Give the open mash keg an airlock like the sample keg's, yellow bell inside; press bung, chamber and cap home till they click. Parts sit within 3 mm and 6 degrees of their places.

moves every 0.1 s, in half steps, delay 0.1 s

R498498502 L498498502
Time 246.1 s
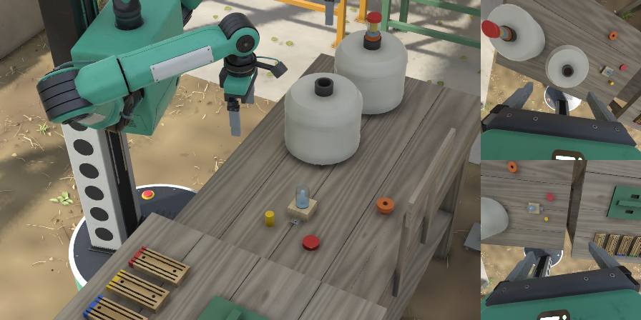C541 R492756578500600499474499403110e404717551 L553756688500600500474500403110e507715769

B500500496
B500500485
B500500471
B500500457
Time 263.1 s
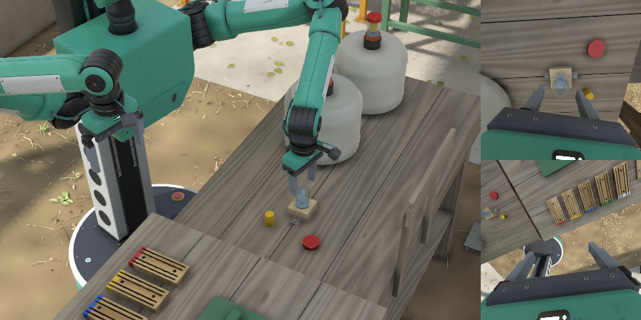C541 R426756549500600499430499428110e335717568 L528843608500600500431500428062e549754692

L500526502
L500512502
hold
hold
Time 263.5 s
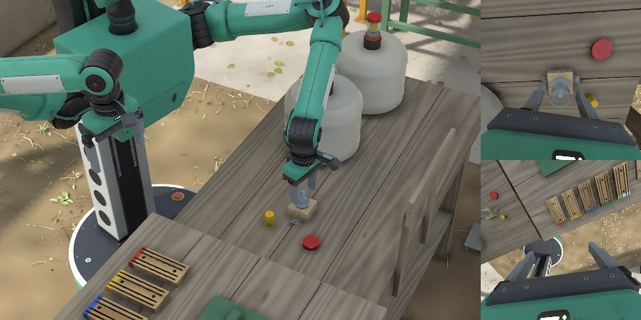C541 R426756549500600499430499428110e335717568 L528848608500600500431500428062e549756691

hold
L498498502500500500460
L498498502500500500460
L500498502500500500460
L500498502500500500463
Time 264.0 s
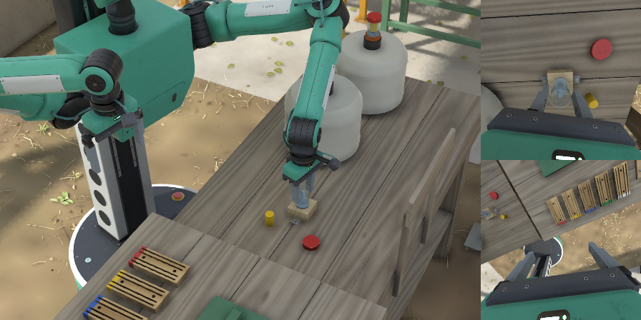C541 R426756549500600499430499428110e335717568 L528848608500600500431500428037e549756691

hold
hold
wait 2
L500484502
L500468502
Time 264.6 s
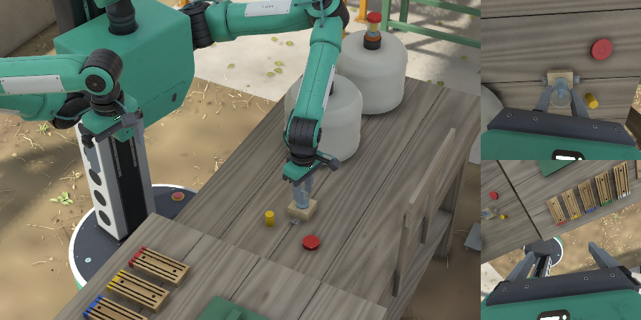C541 R426756549500600499430499428110e335717568 L528847608500600500431500428036e549756692

L498452504e495474507
L499440506
L502428520
L504420538
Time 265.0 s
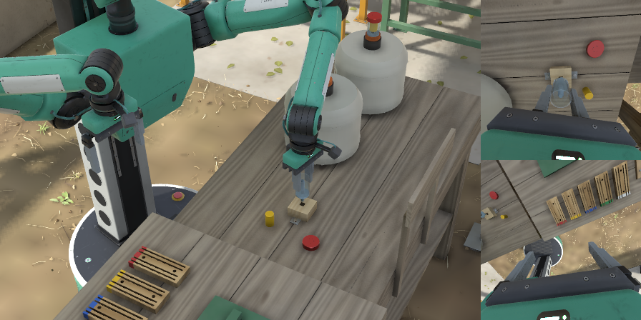C541 R425756549500600499430499428110e335717568 L529835610500600500431500428036e549749696

L506418558
L508422572e503464578
L509428580e501468584
L509432583e500476589
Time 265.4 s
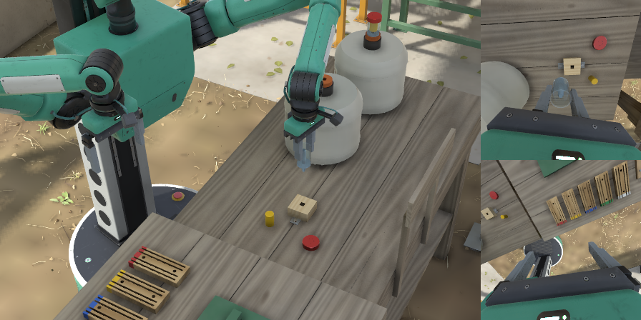C541 R426756549500600499430499428110e335717568 L530819622500600500431500428036e549743708

L511434583e500486591
L512434585e496490591
L512436587e492492591
L510438587e490498592
